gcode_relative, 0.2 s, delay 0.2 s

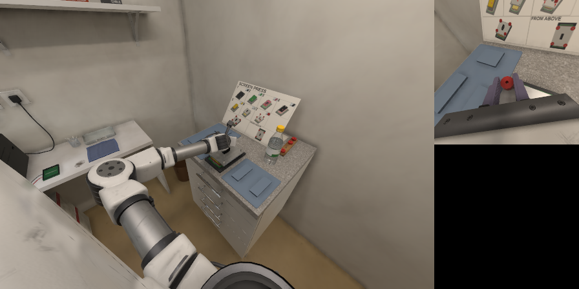R 834 282 69, 82 19 -54, 23 -97 0, 27. Base. Camera 245 39 557, 68 36 -64, 46 -89 0

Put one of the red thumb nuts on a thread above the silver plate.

G91 G1 X0.0 Y0.0 Z0.0 A0.0 B0.0 C0.0 S44.3
